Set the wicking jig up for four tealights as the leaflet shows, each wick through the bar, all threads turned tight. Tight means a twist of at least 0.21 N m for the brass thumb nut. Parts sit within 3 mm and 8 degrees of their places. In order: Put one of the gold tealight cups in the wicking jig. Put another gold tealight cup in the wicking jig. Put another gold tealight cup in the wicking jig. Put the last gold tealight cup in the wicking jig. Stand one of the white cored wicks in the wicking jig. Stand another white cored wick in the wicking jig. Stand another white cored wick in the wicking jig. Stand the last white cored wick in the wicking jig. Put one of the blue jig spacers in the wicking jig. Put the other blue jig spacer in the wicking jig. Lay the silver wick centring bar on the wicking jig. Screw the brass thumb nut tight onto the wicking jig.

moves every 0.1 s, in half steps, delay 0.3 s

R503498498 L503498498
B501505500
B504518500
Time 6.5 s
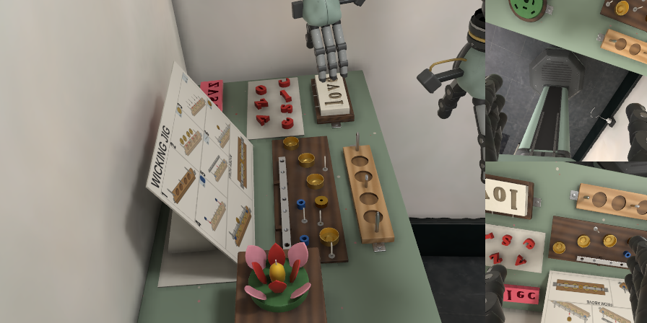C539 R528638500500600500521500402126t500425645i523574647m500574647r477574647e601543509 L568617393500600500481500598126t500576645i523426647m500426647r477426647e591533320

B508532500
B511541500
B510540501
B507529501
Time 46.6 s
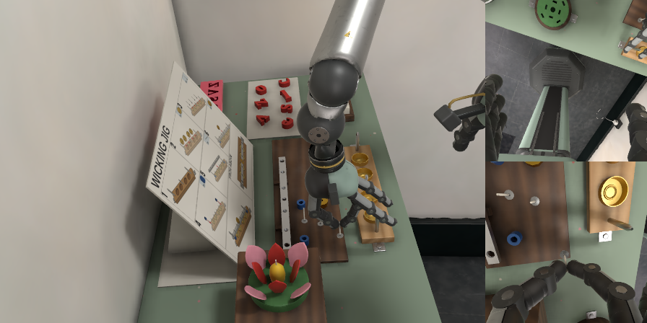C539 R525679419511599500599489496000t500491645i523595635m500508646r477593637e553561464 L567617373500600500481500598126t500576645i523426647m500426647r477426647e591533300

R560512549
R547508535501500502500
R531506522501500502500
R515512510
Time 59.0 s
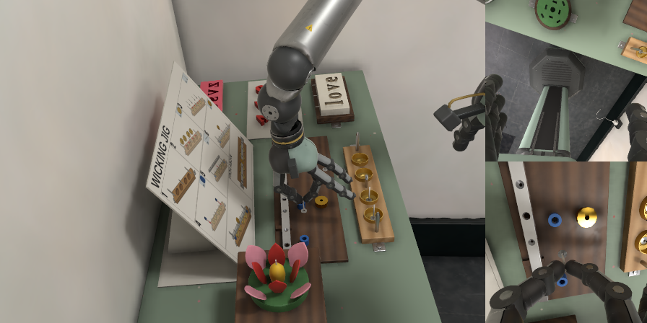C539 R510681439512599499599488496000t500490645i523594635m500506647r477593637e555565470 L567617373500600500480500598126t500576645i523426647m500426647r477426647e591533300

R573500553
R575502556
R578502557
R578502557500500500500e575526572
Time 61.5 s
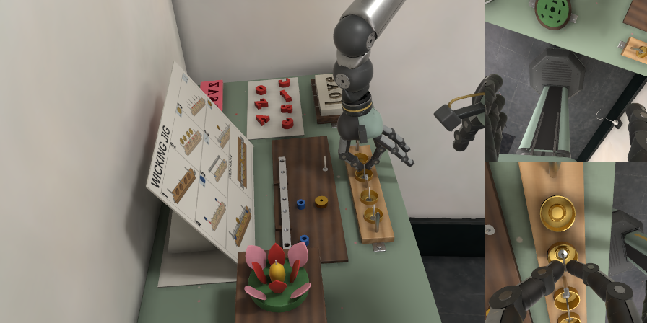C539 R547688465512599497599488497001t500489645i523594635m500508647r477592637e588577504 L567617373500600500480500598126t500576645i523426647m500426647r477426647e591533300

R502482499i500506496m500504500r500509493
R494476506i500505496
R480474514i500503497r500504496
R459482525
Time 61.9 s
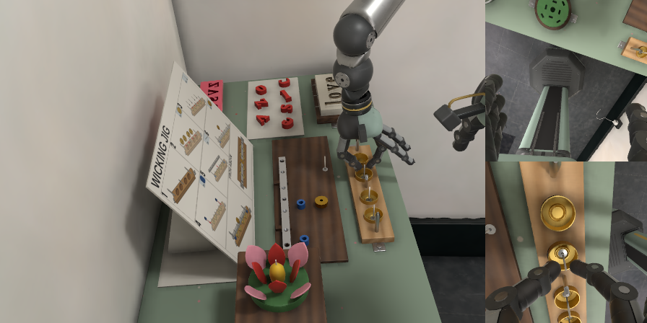C539 R547687465512599497599488497011t500484645i523597634m500513647r477595635e589576504 L567617373500600500480500598126t500576645i523426647m500426647r477426647e591533300

R442494535502500499500i500502499r500503497
R433498540
R435498536503500501500
R451498527
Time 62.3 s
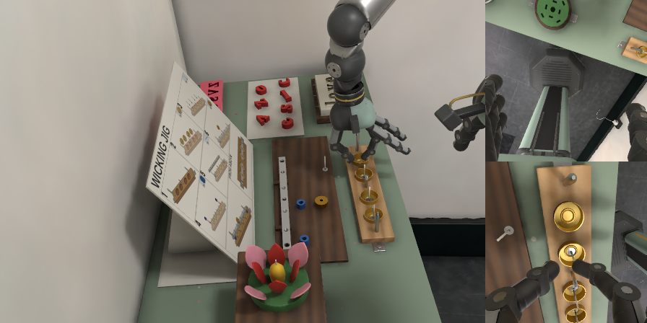C539 R542683469512599497599488497013t500484645i523601630m500514647r477599632e588573503 L568617373500600500480500598126t500576645i523426647m500426647r477426647e591533300

R470496517
R489496509
hold
hold
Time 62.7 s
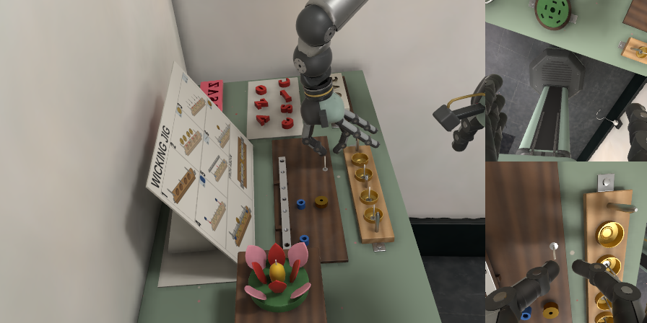C539 R528683477513599499599487496013t500484645i523603629m500514647r477599632e579570497 L567617373500600500480500598126t500576645i523426647m500426647r477426647e591533300

hold
R503510496502498499500
R503522494
R503524494
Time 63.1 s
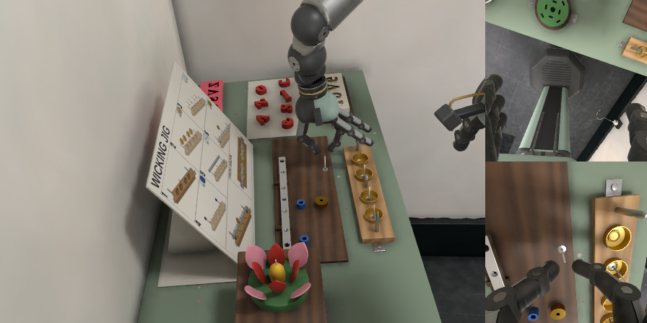C539 R526683478512599499599488496013t500484645i523603629m500514647r477599632e578570496 L568617373500600500481500598126t500576645i523426647m500426647r477426647e591533300

R503518496t500502500m500497500
R503510498t500506500m500494500
R504504500
R503500498t500506500m500494500
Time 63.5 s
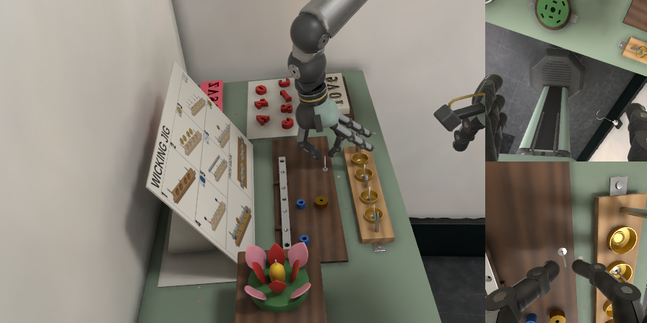C539 R526687478513599500599487497013t500484645i523603629m500514647r477599632e575571495 L567617373500600500480500598126t500576645i523426647m500426647r477426647e591533300

Rt500506500m500494500
Rt500504499m500498499
Ri500498501m500496498r500502498
Ri500497502m500495497r500501499
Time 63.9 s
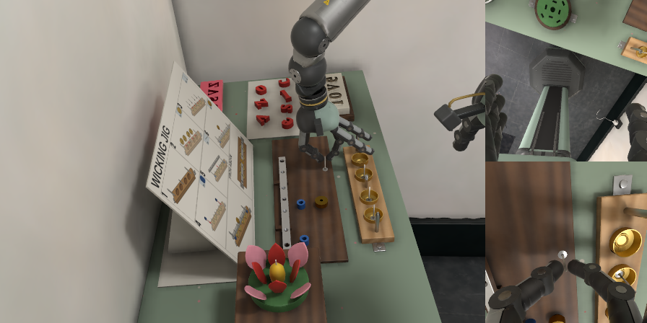C539 R527689478513599500599487497002t500489645i523603629m500509647r477599632e575572495 L568617373500600500481500598126t500576645i523426647m500426647r477426647e591533300

Rt500501499i500496504
R503492501i500496503m500496498r500501499
R502484499i500496503r500501499
R503474498
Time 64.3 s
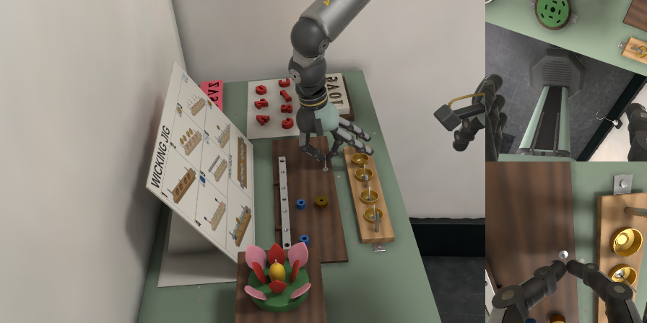C539 R526689478513599500599487497000t500491645i523601631m500508647r477598633e575572495 L567617373500600500480500598126t500576645i523426647m500426647r477426647e591533300

R503466498t500502499i500498502m500497499
R503468498
R502476499
R502486499
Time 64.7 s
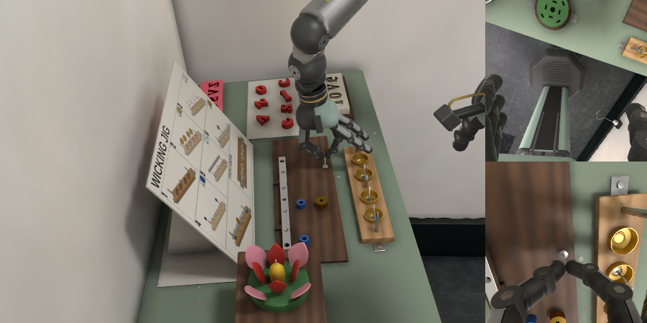C539 R526686478513599500599487497000t500490645i523596634m500507647r477596635e576571495 L567617373500600500480500598126t500576645i523426647m500426647r477426647e591533300

hold
hold
hold
R514498501
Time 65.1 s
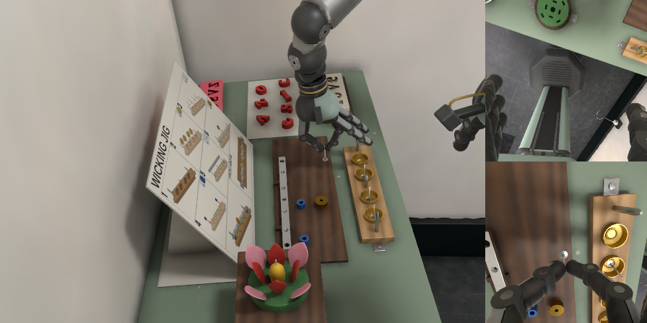C539 R526681478512599500599488497000t500490645i523595635m500507647r477596635e578569496 L568617373500600500480500598126t500576645i523426647m500426647r477426647e591533300

R529500502
R549502505501502502500
R563504506
R570506506501500502500
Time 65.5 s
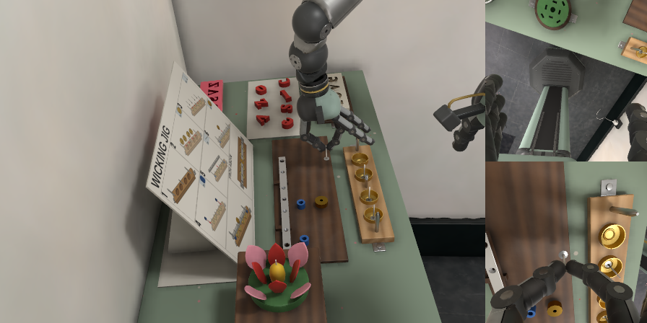C539 R528681478513599500599487497000t500490645i523595636m500507647r477596635e578569496 L567617373500600500480500598126t500576645i523426647m500426647r477426647e591533300

R570506506501500502500
R555504504501500502500
R537502500
R518510499
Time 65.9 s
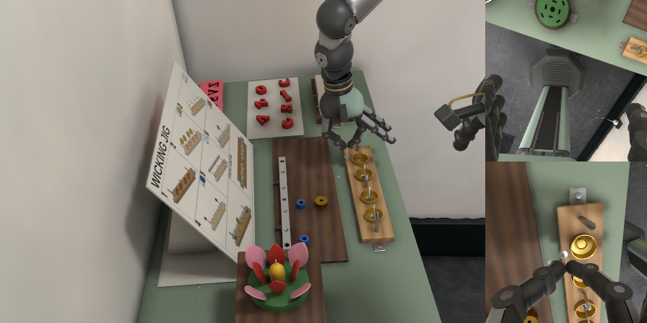C539 R541683479511599500599489497000t500490645i523595636m500507647r477596635e590573504 L568617373500600500481500598126t500576645i523426647m500426647r477426647e591533300

R506518499
R504518500
R503510501
R502504499
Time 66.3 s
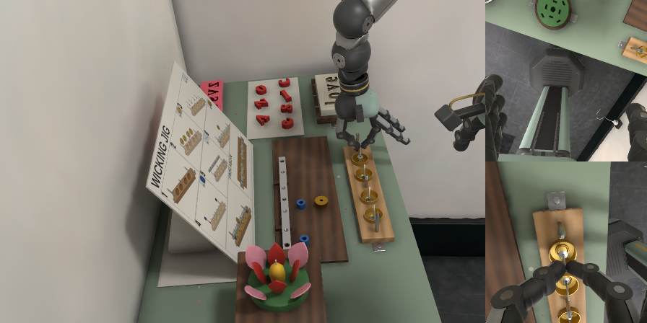C539 R547685479511599500599489497000t500490645i523595636m500507647r477596635e596574506 L568617373500600500480500598126t500576645i523426647m500426647r477426647e591533300

hold
hold
hold
R501500497t500501499m500498499r500501499
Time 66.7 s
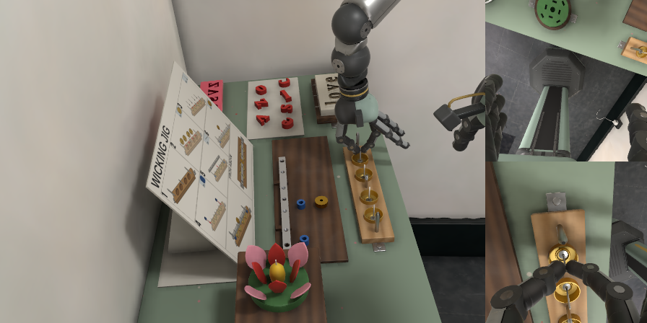C539 R547688479511599500599489497000t500490645i523595636m500507647r477596635e595576507 L567617373500600500480500598126t500576645i523426647m500426647r477426647e591533300

R503502496t500501500m500499500r500501500
R503500496t500499500m500501500
Rm500501500r500501499
Rt500498500m500501500
Rt500498500m500502500r500498502
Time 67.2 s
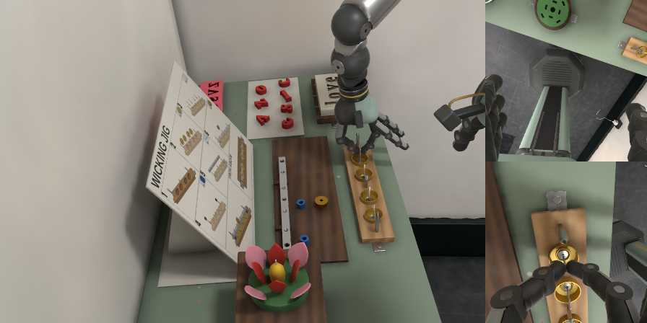C539 R547688479511599500599489497000t500490645i523595636m500507647r477595636e595577507 L567617373500600500480500598126t500576645i523426647m500426647r477426647e591533300

Rt500495500m500505500r500499501
R502494499t500499500i500504497m500502500r500504497
R502488499t500497500i500506495m500504500r500506495
R502484499501498502500t500494500i500506495m500506500r500506495
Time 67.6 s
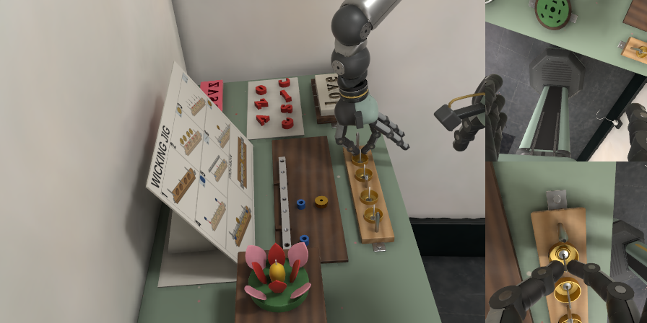C539 R547688479511599500599489497003t500489645i523595636m500509647r477596635e595577507 L567617373500600500480500598126t500576645i523426647m500426647r477426647e591533300

R496484493499488503500t500491500m500509500r500504496
R489486485499478503500t500492500i500504497m500508500r500503497
R477492476501470502500
R464498469501464502500r500504496
